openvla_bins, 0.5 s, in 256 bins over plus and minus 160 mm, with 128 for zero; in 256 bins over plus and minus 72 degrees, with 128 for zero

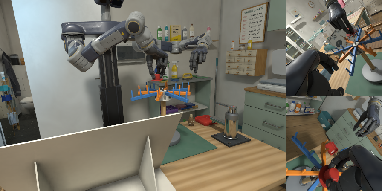R 59 -90 736, 9 97 21, 70 -21 68, 22, tips 15 28 124, 24 65 126, 6 65 125, -10 42 56, -22 42 51. L 272 -139 872, -13 99 -7, 49 13 86, 40, tips 15 -19 125, 24 -74 125, 6 -74 125, -10 -40 66, -21 -39 59. Base. Camera 402, -5 -97 -23

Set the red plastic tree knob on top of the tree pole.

149 150 140 130 118 130 18 128 128 128 128 128 128 128 128 128 128 128 128 128 128 128 128 128 128 128 128 128 105 128 128 128 128 128 128 128 128 128 128 128 128 128 128 128 128 128 128
